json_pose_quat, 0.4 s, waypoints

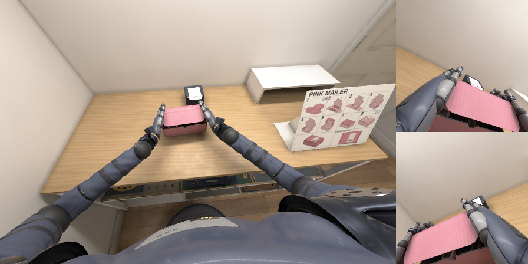R 570 -66 910, 38 86 -33, 93 -35 16, 31, tips 58 103 74, 27 145 95, 4 153 102, -17 146 96, -41 118 90. L 569 25 911, 37 -86 -34, -93 -34 -16, 30, tips 58 -103 74, 26 -144 96, 5 -153 102, -17 -146 95, -41 -118 90. Base. Head -10 55. Camera 120 -13 1413, 57 -10 -81, -18 -98 0
{"right": {"position": [0.570, -0.066, 0.910], "rotation": [0.274, -0.644, -0.502, -0.508], "gripper": 0.031, "thumb": [0.058, 0.103, 0.074], "index": [0.027, 0.145, 0.095], "middle": [0.004, 0.153, 0.102], "ring": [-0.017, 0.146, 0.096], "little": [-0.041, 0.118, 0.090]}, "left": {"position": [0.569, 0.025, 0.911], "rotation": [0.274, 0.644, -0.505, 0.505], "gripper": 0.030, "thumb": [0.058, -0.103, 0.074], "index": [0.026, -0.144, 0.096], "middle": [0.005, -0.153, 0.102], "ring": [-0.017, -0.146, 0.095], "little": [-0.041, -0.118, 0.090]}, "base": [0.000, 0.000, 0.000], "head": [-0.176, 0.951]}

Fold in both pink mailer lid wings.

{"right": {"position": [0.570, -0.071, 0.891], "rotation": [0.231, -0.662, -0.530, -0.477], "gripper": 0.029, "thumb": [0.053, 0.104, 0.075], "index": [0.027, 0.144, 0.097], "ring": [-0.017, 0.145, 0.097], "little": [-0.040, 0.122, 0.085]}, "left": {"position": [0.570, 0.030, 0.891], "rotation": [0.229, 0.664, -0.528, 0.477], "gripper": 0.029, "thumb": [0.052, -0.105, 0.075], "index": [0.026, -0.143, 0.097], "middle": [0.004, -0.153, 0.102], "ring": [-0.018, -0.144, 0.098], "little": [-0.040, -0.123, 0.085]}}
